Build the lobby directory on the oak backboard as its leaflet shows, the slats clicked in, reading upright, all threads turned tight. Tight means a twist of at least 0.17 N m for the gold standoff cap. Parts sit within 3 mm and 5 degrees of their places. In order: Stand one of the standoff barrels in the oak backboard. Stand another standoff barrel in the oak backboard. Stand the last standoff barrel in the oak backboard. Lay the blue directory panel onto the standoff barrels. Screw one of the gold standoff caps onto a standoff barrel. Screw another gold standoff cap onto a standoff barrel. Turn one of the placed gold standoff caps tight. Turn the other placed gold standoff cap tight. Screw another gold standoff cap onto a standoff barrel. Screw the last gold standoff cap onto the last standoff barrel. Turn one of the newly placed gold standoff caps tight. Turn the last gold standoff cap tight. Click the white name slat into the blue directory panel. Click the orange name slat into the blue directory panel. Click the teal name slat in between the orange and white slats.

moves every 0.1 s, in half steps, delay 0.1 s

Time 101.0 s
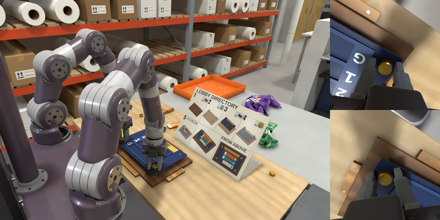C527 R490663432500600500401500516032e479543403 L450663482500600500413500549032e432540462

R500498498500412500500 L500498498500412498500
R500498498500394500500 L498496498500394500500
R500498498500392500500 L498498498500390500500
R500498498500390500500 L500498498498390500500
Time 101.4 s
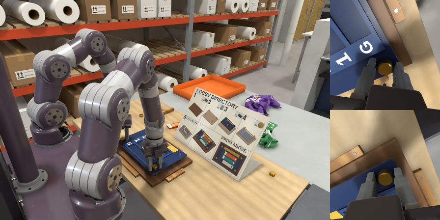C527 R491663432500600500416500445032e479543403 L450663482500600501403500478032e432540462

R498500498500390500500 L500498498498390500500
R498500498500390500500 L500498498500390500500
R500498498500390500500 L500498498500392500500
R500498498500390502500 L500498498500392500500
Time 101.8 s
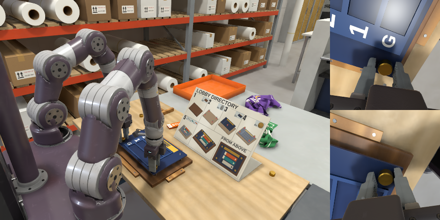C527 R491663432501600500485500401032e479543403 L450663482500600500451500413032e432540462

R500498498500392502500 L498498498500390500500
R500498498500392500500 L500498498500390500500
R500498498500392500500 L500498498500392498500
R498500498500390500500 L500498498500390498500
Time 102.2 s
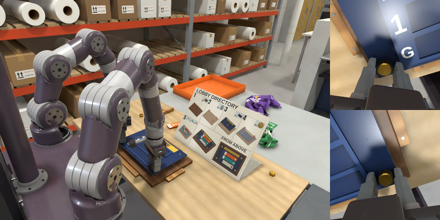C527 R491663432500600500563500422032e479543403 L450663482500600500531500405032e432540462

R498500498500390500500 L498498498498390500500
R500498496500390500500 L498500498498392500500
R500498498500392500500 L500500498500390500500
R500498498500392498500 L500498498500390500500
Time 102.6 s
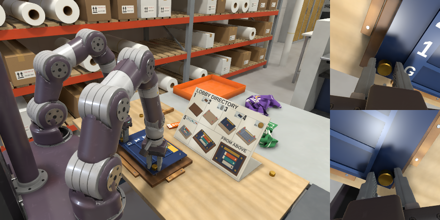C527 R491663432500600500600500494032e479543403 L450663482500600500591500460032e432540462

R500498498500390498500 L500498498500390498500
R498498498500390500500 L500498498500390498500
R498498498500390500500 L500498496500392500500
R500498498500390500500 L500498498500392500500
